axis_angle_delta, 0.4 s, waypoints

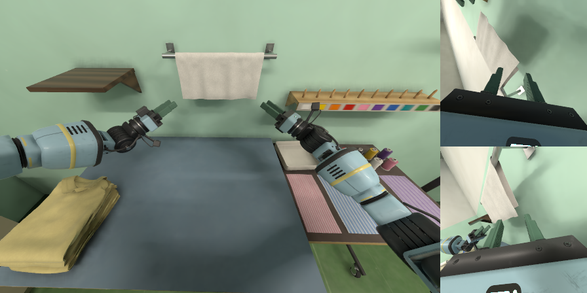R 702 -176 270, 64 71 30, 77 -59 -25, 45. L 703 188 272, 65 -71 28, 76 59 -26, 45. Base. Head 0 43. Camera 190 0 534, 73 0 -68, 0 -100 0

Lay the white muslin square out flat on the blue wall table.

right position: 2.4 3.4 1.0
left position: 2.8 -3.3 1.0; rotation: -0.04 -0.12 0.99 0.2
